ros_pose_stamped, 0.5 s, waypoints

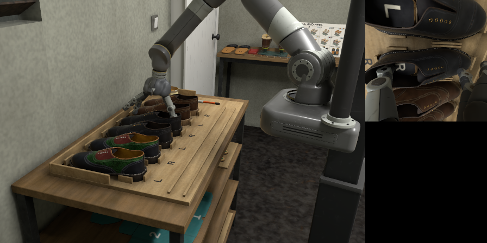R 665 4 84, 13 3 -99, 97 20 13, 152, tips 0 -92 176, 30 125 157, 0 91 178, -30 124 157. Base. Camera -135 1151 641, 46 -80 -39, -86 -50 2
pose: {position: {x: 0.6654, y: 0.0036, z: 0.0843}, orientation: {x: 0.631, y: 0.773, z: 0.050, w: 0.041}}
gripper: {position: 0.1523}
thumb: {thumb_x: 0.0000, thumb_y: -0.0922, thumb_z: 0.1756}
index: {index_x: 0.0303, index_y: 0.1246, index_z: 0.1568}
middle: {middle_x: 0.0000, middle_y: 0.0908, middle_z: 0.1780}
ring: {ring_x: -0.0303, ring_y: 0.1245, ring_z: 0.1570}
base: {forward: 0.0000, left: 0.0000, turn_left: 0.000}

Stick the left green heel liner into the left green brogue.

pose: {position: {x: 0.6637, y: 0.0026, z: 0.0843}, orientation: {x: 0.630, y: 0.773, z: 0.054, w: 0.045}}
thumb: {thumb_x: 0.0000, thumb_y: -0.0904, thumb_z: 0.1772}
index: {index_x: 0.0303, index_y: 0.1250, index_z: 0.1566}
middle: {middle_x: 0.0000, middle_y: 0.0907, middle_z: 0.1780}
ring: {ring_x: -0.0303, ring_y: 0.1246, ring_z: 0.1569}
base: {forward: -0.0001, left: 0.0000, turn_left: 0.000}
